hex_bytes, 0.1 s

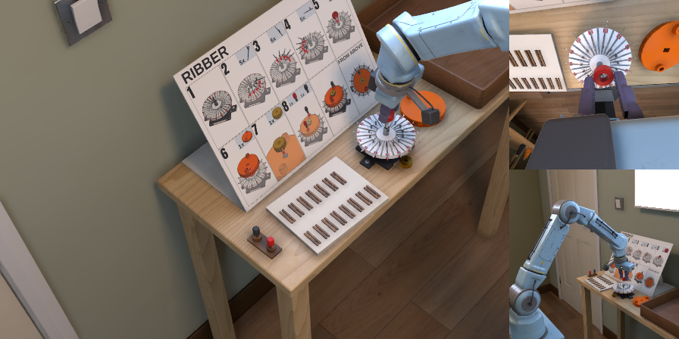R 163 1022 973, -11 99 9, 62 0 78, 27. Camera 1887, -6 77 64, 100 8 0

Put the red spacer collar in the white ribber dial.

7F97F6809800800800A71
